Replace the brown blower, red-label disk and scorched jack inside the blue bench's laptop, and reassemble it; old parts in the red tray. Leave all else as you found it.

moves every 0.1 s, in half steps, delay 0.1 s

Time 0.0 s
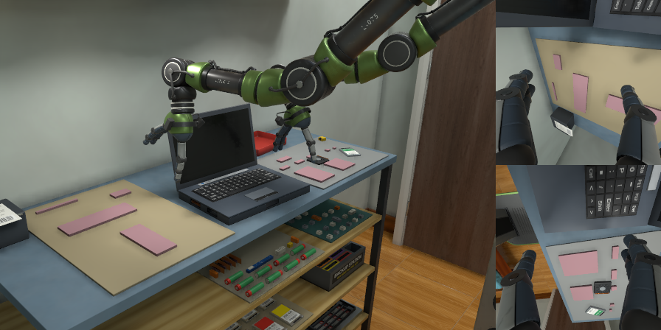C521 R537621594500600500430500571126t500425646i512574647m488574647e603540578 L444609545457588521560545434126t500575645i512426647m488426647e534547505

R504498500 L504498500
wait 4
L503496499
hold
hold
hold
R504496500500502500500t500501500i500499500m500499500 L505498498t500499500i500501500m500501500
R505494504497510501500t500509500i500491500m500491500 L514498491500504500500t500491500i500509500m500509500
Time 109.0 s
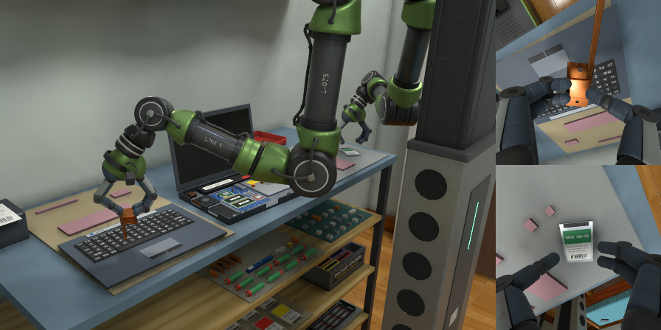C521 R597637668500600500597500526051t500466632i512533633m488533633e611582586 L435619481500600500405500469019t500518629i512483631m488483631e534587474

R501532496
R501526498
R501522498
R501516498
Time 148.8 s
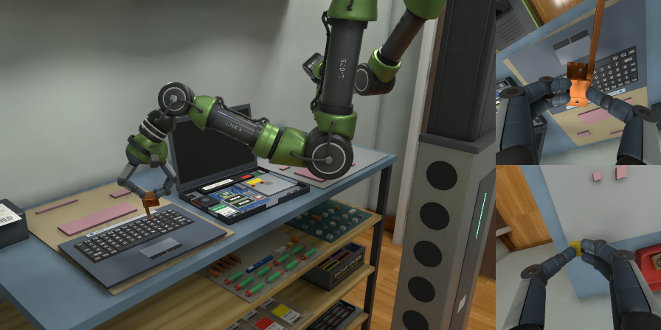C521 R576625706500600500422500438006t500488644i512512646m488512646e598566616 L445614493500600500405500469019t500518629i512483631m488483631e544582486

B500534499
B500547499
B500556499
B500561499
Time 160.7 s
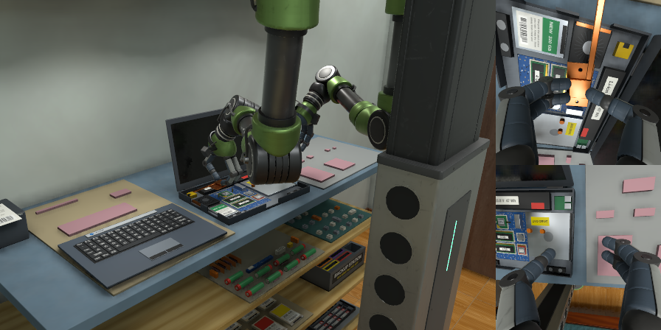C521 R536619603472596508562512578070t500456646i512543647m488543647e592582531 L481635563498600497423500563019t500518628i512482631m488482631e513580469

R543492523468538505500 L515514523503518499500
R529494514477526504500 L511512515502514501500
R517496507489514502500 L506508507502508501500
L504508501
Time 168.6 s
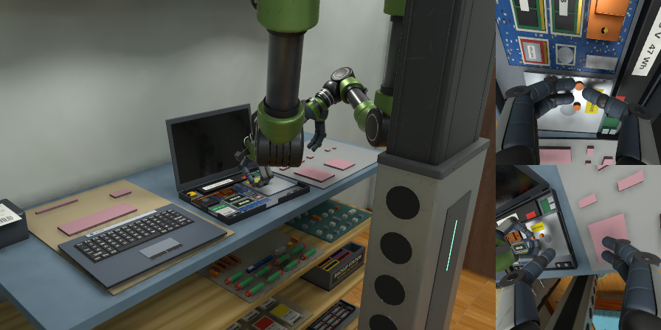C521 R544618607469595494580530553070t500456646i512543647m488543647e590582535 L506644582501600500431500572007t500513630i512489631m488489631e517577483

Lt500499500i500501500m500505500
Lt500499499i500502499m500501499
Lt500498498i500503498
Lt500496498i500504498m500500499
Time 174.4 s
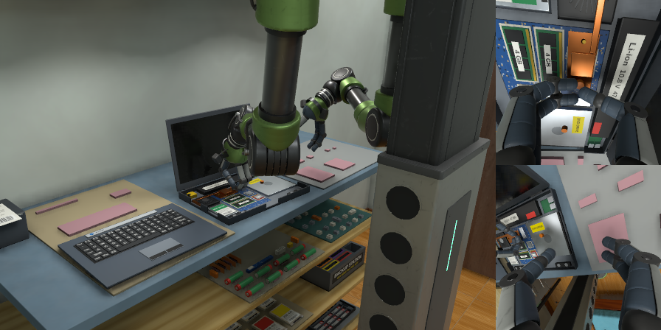C521 R544618607469595494580530553070t500456646i512543647m488543647e590582535 L491643574501600500432501573000t500509630i512490632m488494630e513579476

hold
L501502498i500502499
Lt500499500i500501500
Lt500501500i500499500m500499500
Lt500503500i500498500m500497500
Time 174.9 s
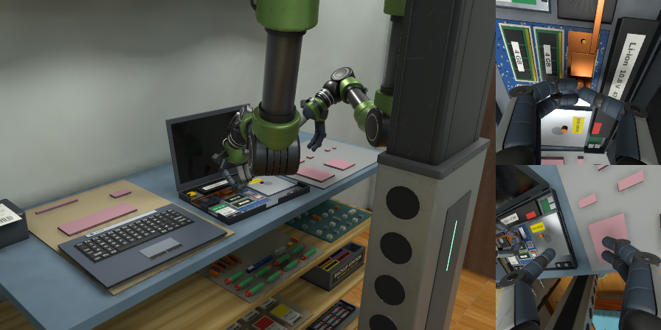C521 R544618607469595494580530553070t500456646i512543647m488543647e590582535 L491643574501600500432501573000t500509629i512490632m488494630e513579476

Lt500504500i500496500m500496500
Lt500505500i500495500m500495500
Lt500504500i500497499m500495500
hold
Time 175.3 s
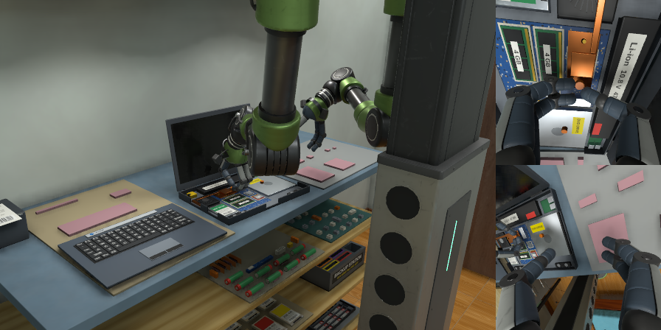C521 R544618607469595494580530553070t500456646i512543647m488543647e590582535 L491644574501600500432501573007t500513629i512487632m488490630e513579476

hold
L500496496m500499501
L500494496
L499490497
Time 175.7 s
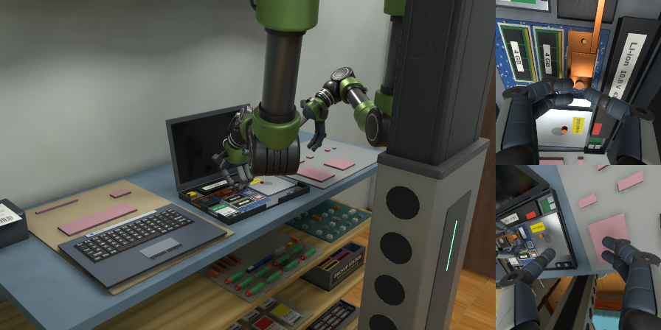C521 R544618607469595494580530553070t500456646i512543647m488543647e590582535 L491643574501600500432501573012t500515629i512485631m488487630e513579476

L501488498i500501500
L500486494
L501486486
L504492478
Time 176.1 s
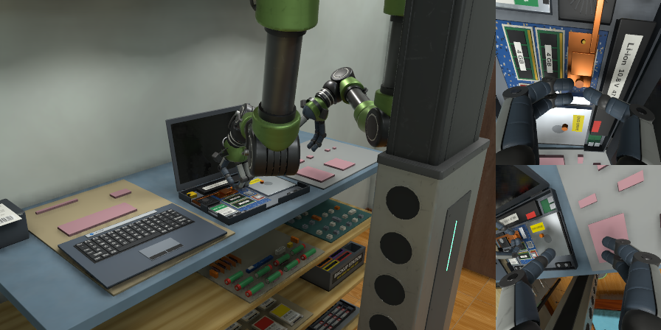C521 R544618607469595494580530553070t500456646i512543647m488543647e590582535 L491642574501600500432501573012t500515629i512486631m488486631e513579475

L507498477
L507506481
L504510489
L501512496
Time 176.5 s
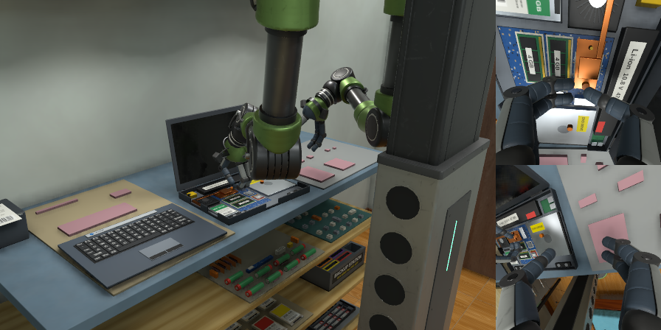C521 R544618607469595494580530553070t500456646i512543647m488543647e590582535 L491641570501600500431501573012t500515629i512486631m488486631e514580472

L499516497
L499516497
L500520496
L500522494t500502503
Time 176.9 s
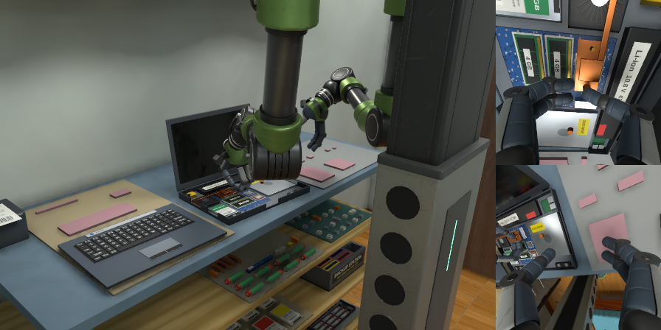C521 R544618607469595494580530553070t500456646i512543647m488543647e590582535 L491643571500600500432500573010t500514627i512486631m488486631e514580472

L498526493
L499528491t500504505
L499530491t500506506
L502530490t500508507
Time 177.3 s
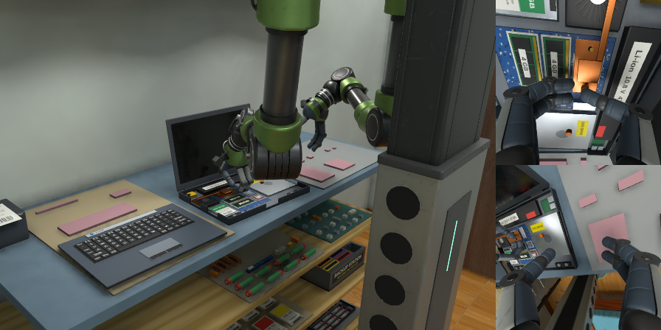C521 R544618607469595494580530553070t500456646i512543647m488543647e590582536 L491644571500600501432499573007t500510625i512486631m488486631e514580473

Lt500509509
Lt500511510
Lt500512511
Lt500514512
L503528488t500515512
L503522488t500516513
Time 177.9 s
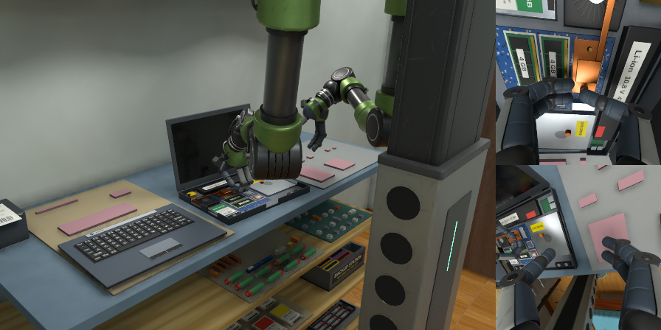C521 R545618607468595494580530553070t500456646i512543647m488543647e590582536 L491644571500600502432499573006t500510625i512486631m488486631e514580473

L504512489t500517513
L504504491t500518512
L503498493496500499500
L501492496t500516509
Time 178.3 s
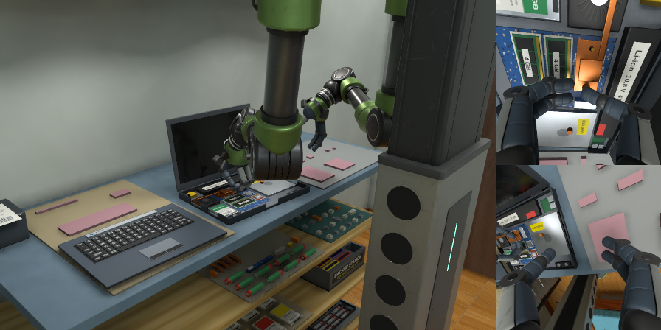C521 R545618607468595494580530553070t500456646i512543647m488543647e590582535 L491643570500600501432499573010t500513630i512486631m488486631e514580472

L499486497t500515507
L513480510t500514504i500498500m500498500
L539474532t500503499
L571472560t500492494i500498500
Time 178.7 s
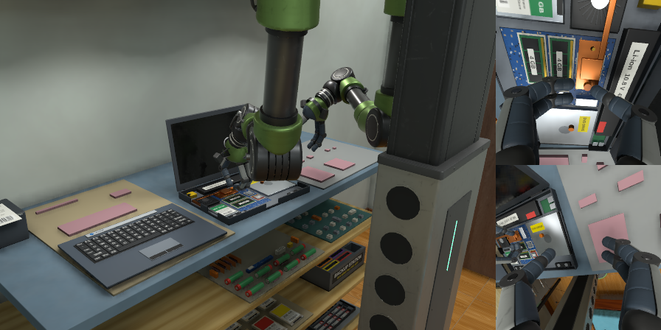C521 R544618607469595494580530553070t500456646i512543647m488543647e590582536 L492641570500600500432500573023t500526637i512486631m488486631e514580472

L597480581t500489493
L601492582t500492495
L588504571t500496497
L561512547t500498499
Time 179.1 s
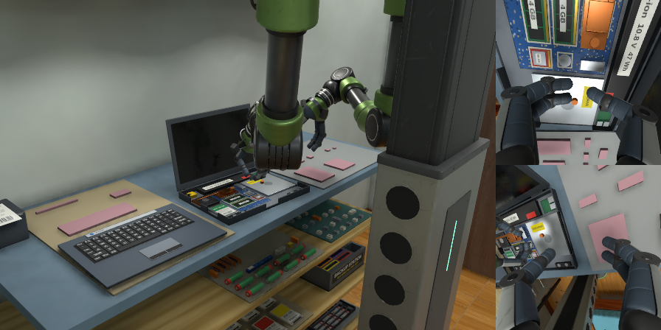C521 R544618607469595494580530553070t500456646i512543647m488543647e590582535 L503637580500600500432500573019t500520631i512484631m488484631e517577483

L534512524
R500498496 L512508507
L503504499
hold
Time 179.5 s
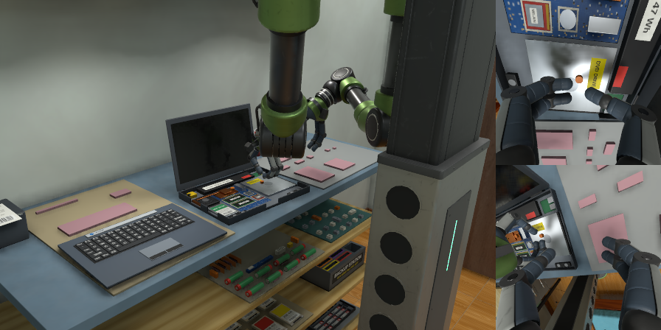C521 R544618608469595494580530553070t500456646i512543647m488543647e590582535 L513639589500600499431501573016t500517630i512484631m488484631e519574490

hold
L499500497
hold
hold
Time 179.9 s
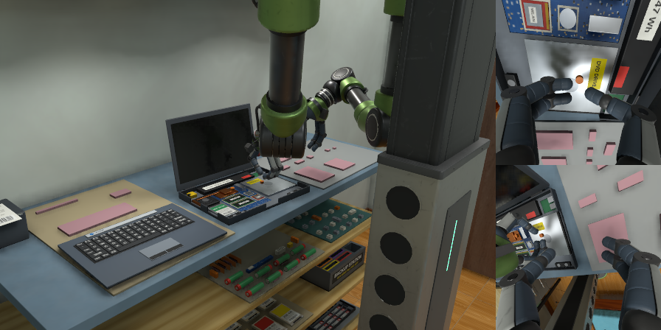C521 R545618607469595494580530553070t500456646i512543647m488543647e590582535 L513640588500600500432500573016t500517630i512484631m488484631e519574490

hold
L492506488m500501500
L484514481t500498499i500502499m500502499
L484518481t500499500i500501500m500501500
L490518487t500498499i500502499m500502499
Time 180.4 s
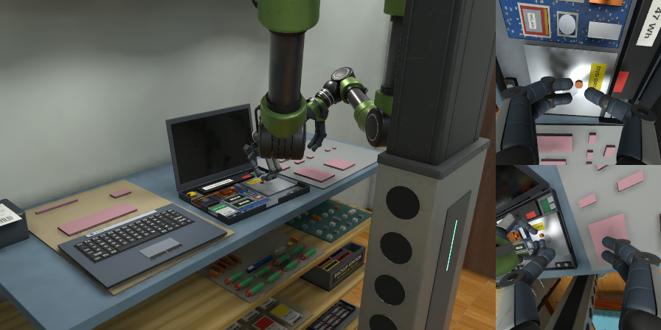C521 R545618607469595494580530553070t500456646i512543647m488543647e590582535 L512641587500600500432500573014t500516629i512485630m488485631e519575489

L497514492t500499500i500501500m500501500
L500510496m500500501
L499506497m500499500
hold
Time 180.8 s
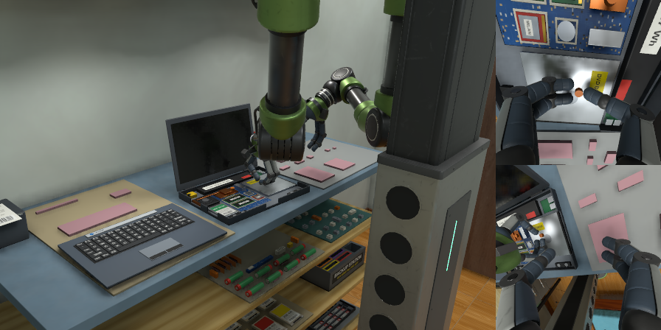C521 R544618607469595494580530553070t500456646i512543647m488543647e590582535 L511643586500600500432500573012t500515629i512486630m488486631e518575488

hold
hold
Lt500496500i500505500m500505500
hold
Lt500496500i500505500m500505500
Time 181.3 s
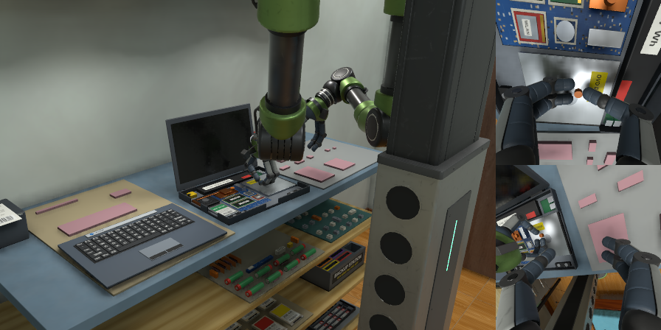C521 R544618607469595494580530553070t500456646i512543647m488543647e590582535 L511644586500600500432500573008t500513629i512488630m488487630e518575488

Lt500496500i500505500m500505500
Lt500496500i500505500m500505500
Lt500500499i500499500m500501500
Lt500499498i500499499m500501498
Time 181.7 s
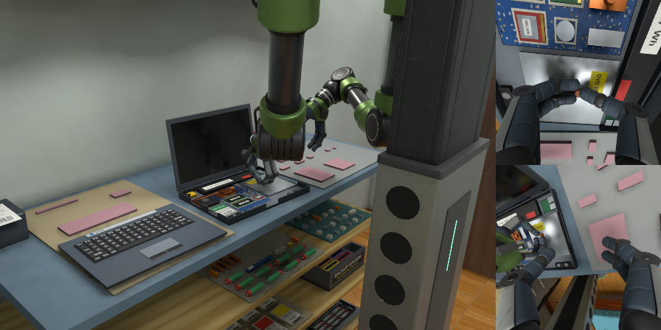C521 R545618607469595494580530553070t500456646i512543647m488543647e590582535 L511644586500600500432500573001t500510630i512494630m488491632e518575488

Lt500499499m500501498
Lt500498500i500501500m500502499
L501496498
L501494496
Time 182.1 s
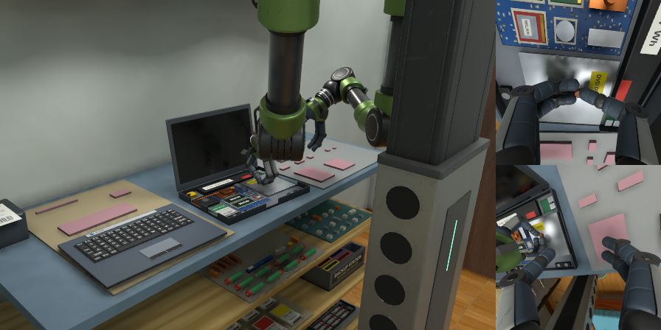C521 R545618607469595494580530553070t500456646i512543647m488543647e590582535 L511644586500600500432500573001t500510628i512493630m488490631e518575488

L501490496i500501500
L501486496
L501482498
L501480498
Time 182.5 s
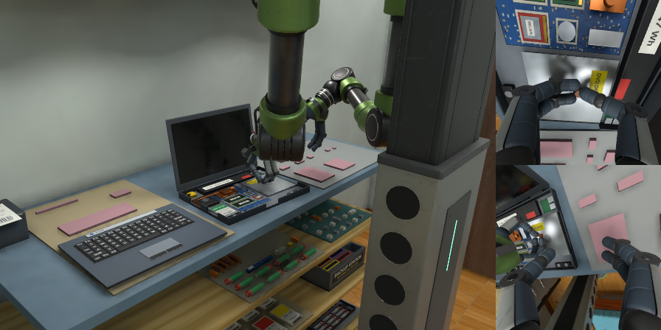C521 R545618607469595494580530553070t500456646i512543647m488543647e590582535 L511642586500600500431500573000t500510629i512494630m488491631e518575488

L499478497
L499480497
hold
hold
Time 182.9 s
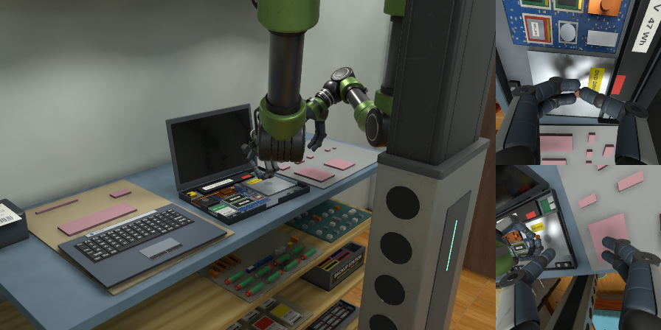C521 R545618607469595494580530553070t500456646i512543647m488543647e590582535 L511640586500600500432500573000t500510629i512494630m488491631e518575487

hold
hold
L501506496501486503500
L500512494501472503500
L502518494501462503500
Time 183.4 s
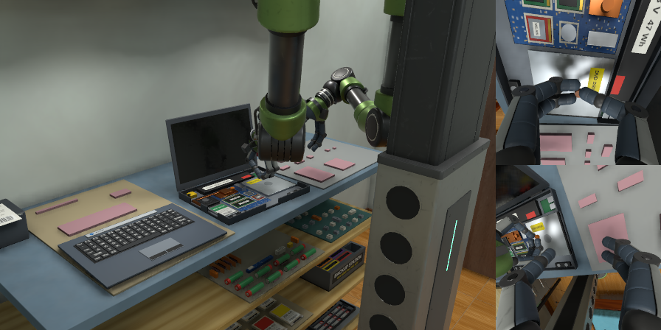C521 R544618607469595494580530553070t500456646i512543647m488543647e590582535 L511640586500600500429500570000t500510629i512494630m488491631e518575487

L502518494500460500500
L501516496500470500500
L501512496500480500500
L501508498
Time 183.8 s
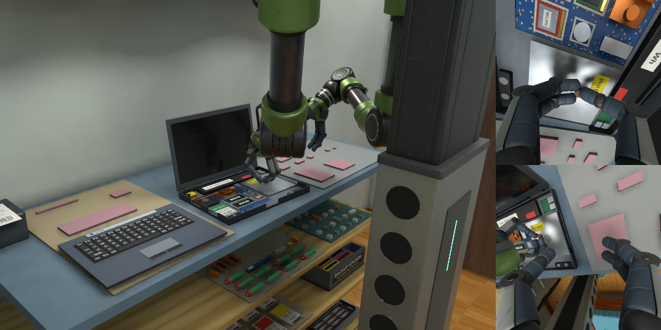C521 R545618607469595494580530553070t500456646i512543647m488543647e590582535 L511643585499600500416500554000t500510629i512494630m488491631e519574490

L501506496
Lt500499500m500501500
Lt500501500i500499500m500499500
Lt500503500i500497500m500498500
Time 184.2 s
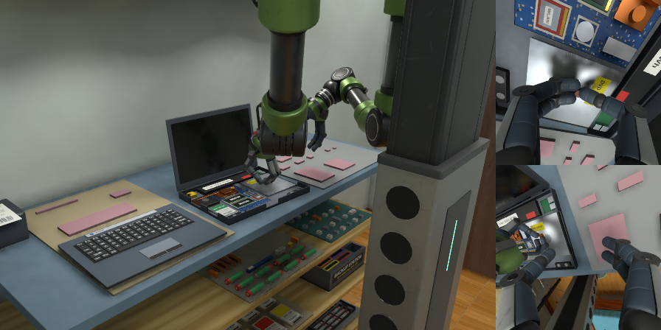C521 R545618607469595494580530553070t500456646i512543647m488543647e590582535 L511644585499600500415499552000t500509629i512494630m488490631e519574491

Lt500504500i500496500m500496500
Lt500505500i500495500m500495500
Li500494500
hold
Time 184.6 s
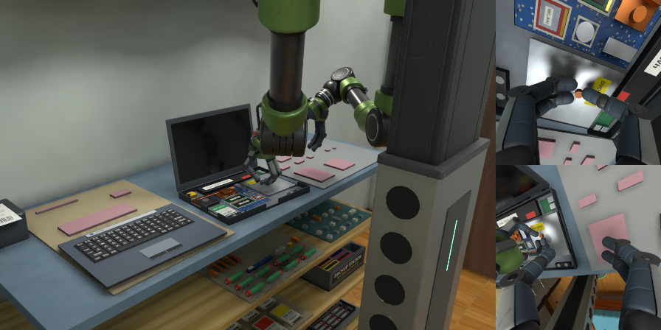C521 R545618607469595494580530553070t500456646i512543647m488543647e590582535 L511644585499600500415499552009t500514629i512489630m488486631e519574491

hold
Li500499501
Lm500500499
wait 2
L499496497
L499494497
L499490497
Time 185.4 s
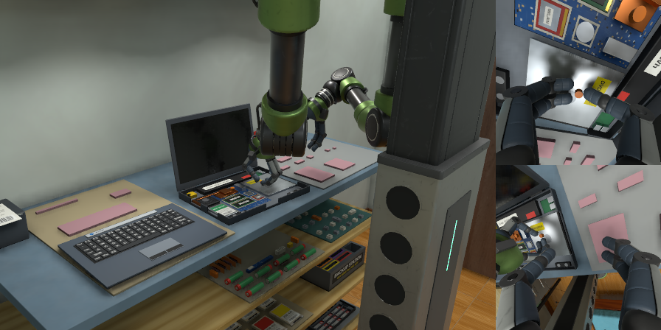C521 R545618607469595494580530553070t500456646i512543647m488543647e590582535 L511644585499600500415499552013t500515629i512486631m488485630e519574491

L501488498
L501486498
L501484498500504500500t500502501i500498500m500499501
L505482504500518500500
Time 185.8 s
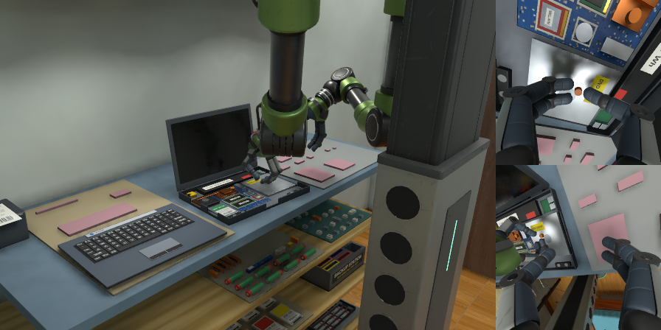C521 R545618607469595494580530553070t500456646i512543647m488543647e590582535 L511642585499600500415499552013t500515629i512486631m488485630e519574491

L511480511500532500500t500501500m500499500
L513484516500540500500
L515490517502540501500
L510496513503528499500
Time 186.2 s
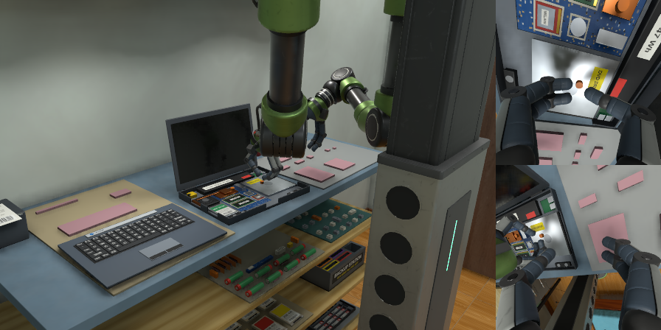C521 R545618607469595494580530553070t500456646i512543647m488543647e590582535 L512639587499600500423500564015t500517630i512484631m488484631e519574490

L505502504
L501504498
L501504498500500500500
L501502498
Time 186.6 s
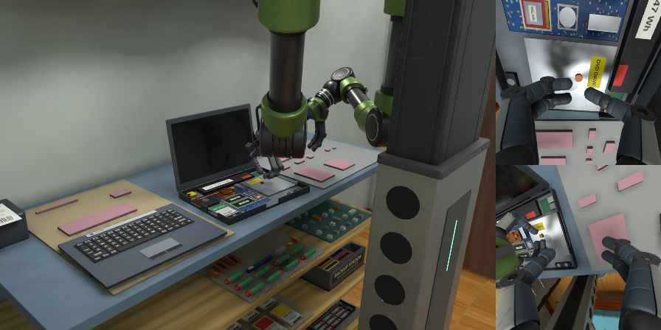C521 R545618607469595494580530553070t500456646i512543647m488543647e590582535 L513639589500600500432499573016t500517629i512484631m488484630e519574490

hold
hold
L491506486i500501500
L481512477t500498499i500502499m500501499
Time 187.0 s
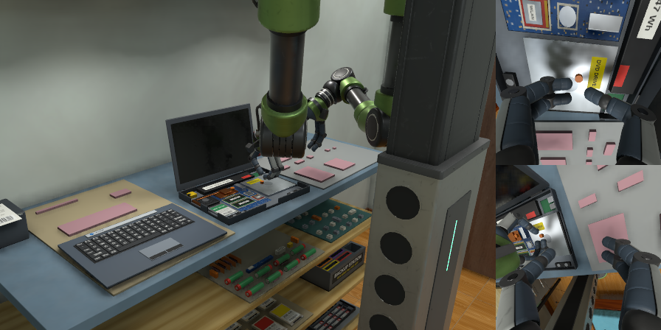C521 R545618607469595494580530553070t500456646i512543647m488543647e590582535 L514640589499600500431499573016t500517629i512484631m488484630e519574490

L479518477t500499500i500501500m500500501
L489516485t500498499i500502499m500501500
L497514492m500502500
L501510498t500500501i500501500m500501500
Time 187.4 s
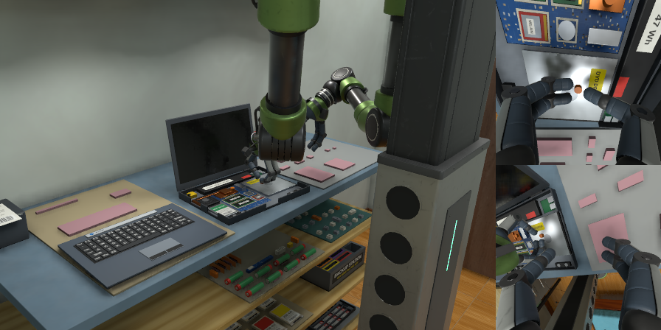C521 R544618607469595494580530553070t500456646i512543647m488543647e590582535 L511642586500600500431500573013t500515629i512485630m488484631e518575488

Lt500501501
L501502498i500499501
hold
Lt500496500i500504500m500504500
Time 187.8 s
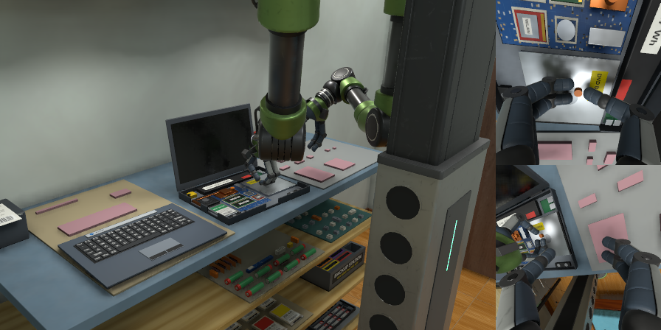C521 R545618607469595494580530553070t500456646i512543647m488543647e590582535 L511644586499600500431499573013t500515629i512486630m488486631e518575488

Lt500495500i500505500m500505500
Lt500495500i500505500m500505500
Lt500495500i500505500m500505500
Lt500499500i500505500m500501500
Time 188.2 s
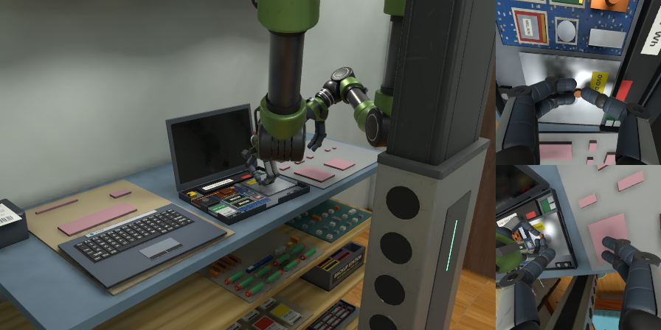C521 R544618607469595494580530553070t500456646i512543647m488543647e590582535 L511644586499600500431499573005t500511630i512490631m488489631e518575488

Li500500499
Lt500498498i500500499m500503498
hold
Li500501500
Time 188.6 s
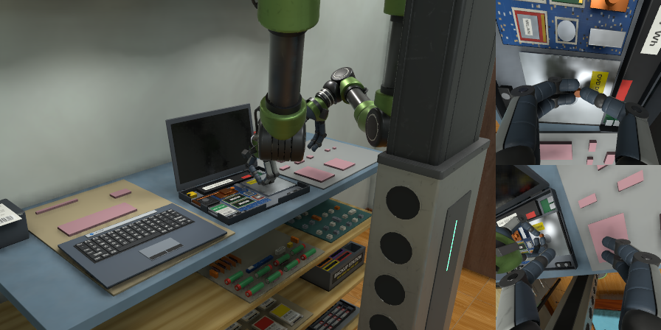C521 R545618607469595494580530553070t500456646i512543647m488543647e590582535 L511644586499600500431499573002t500511630i512493630m488490631e518575488

L501498498t500498499
L501496498
L501492498
L499488497
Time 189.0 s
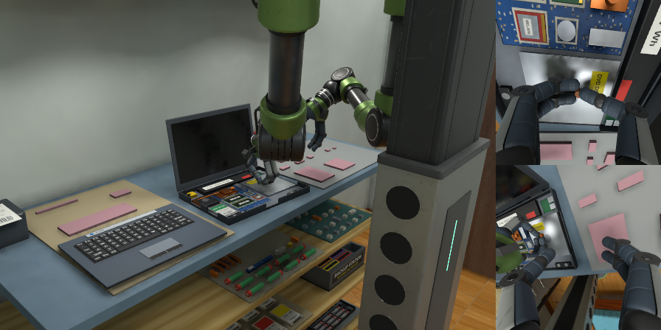C521 R545618607469595494580530553070t500456646i512543647m488543647e590582535 L511644586499600500431499573001t500509629i512493630m488490631e518575488

L499482497
L499480497
L501478498
L501480498
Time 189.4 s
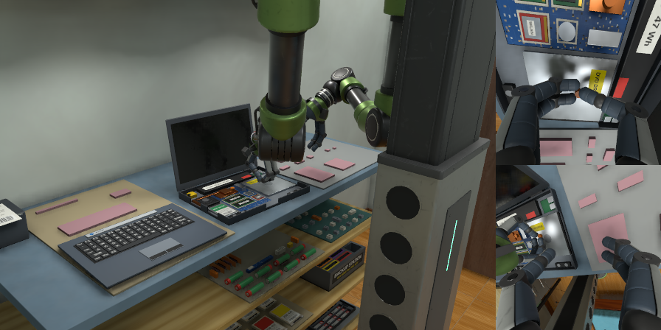C521 R545618607469595494580530553070t500456646i512543647m488543647e590582535 L511642586499600500431499573001t500509629i512493630m488490631e518575487

L501484498
hold
hold
hold
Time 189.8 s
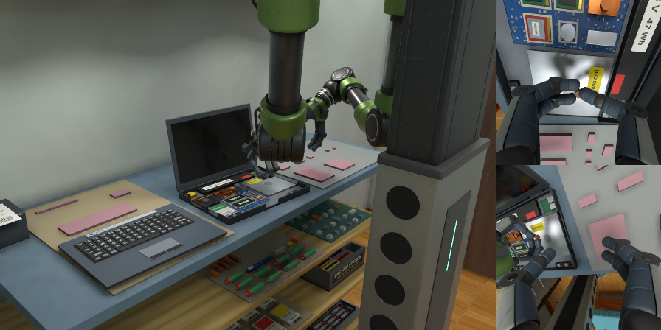C521 R545618607469595494580530553070t500456646i512543647m488543647e590582535 L511639586499600500431499573001t500509629i512493630m488490631e518575487

L500506494501486498500
L499512491501474498500
L501518492501462498500
L502518494500460500500
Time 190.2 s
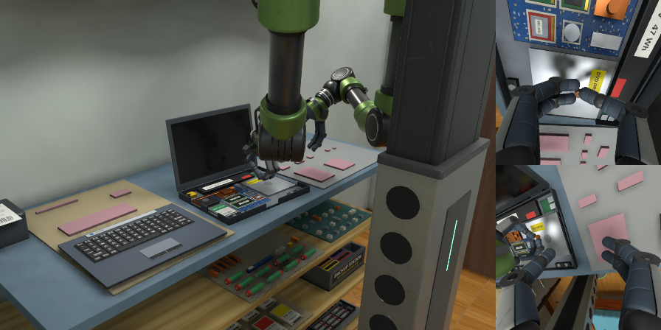C521 R545618607469595494580530553070t500456646i512543647m488543647e590582535 L511640585500600500425500566001t500509629i512493630m488490631e518575487

L501516496500470500500
L501512496500482500500
L500508496500492500500
L501504498m500502499
